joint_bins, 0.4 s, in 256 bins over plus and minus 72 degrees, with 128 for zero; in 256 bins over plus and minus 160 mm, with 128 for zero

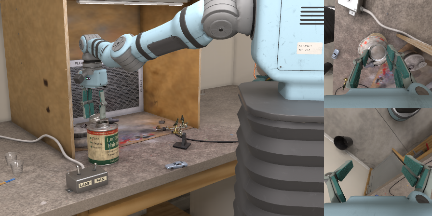R joints 68 21 46 9 -115 -16, 520 -387 1127, 0 0 -100, 0 100 0, 120. L joints 41 56 42 39 -100 -61, 338 611 1034, -3 -3 -100, 39 92 -4, 47. Torso joints 488. Camera -885 244 1353, 97 11 -23, 11 -99 0

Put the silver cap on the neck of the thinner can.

128 128 129 128 128 128 255 146 115 112 96 124 178 82 128
